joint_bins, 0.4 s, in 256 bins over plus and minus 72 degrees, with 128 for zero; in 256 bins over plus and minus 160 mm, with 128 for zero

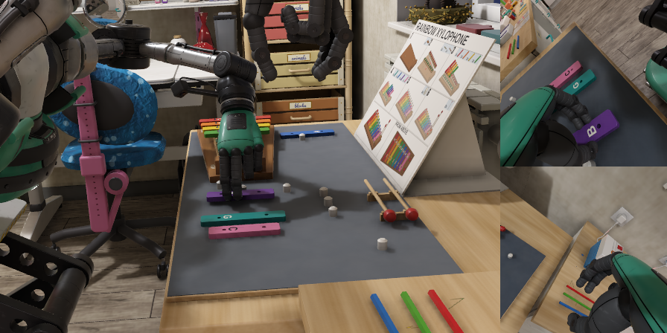R joints 126 71 -65 118 86 -97 46, 505 -261 298, 0 0 -100, 100 0 0, 36, tips 15 21 124, 24 73 125, 6 72 125, -10 40 66, -21 39 60. L joints 101 72 -88 124 110 -58 -47, 433 144 28, 0 0 -100, 3 100 0, 23, tips 16 -28 124, 24 -67 125, 6 -66 125, -9 -41 57, -21 -40 52. Torso joints 87. Camera 434 -939 403, 3 96 -29, 100 -4 -5

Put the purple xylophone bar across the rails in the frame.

128 128 128 128 128 128 128 96 128 128 128 128 128 128 128 128 128 128 128 128 128 128 128 134 139 140 126 144 110 121 24 128 128 128 128 128 128 128 128 128 127 127 128 128 127 127 128
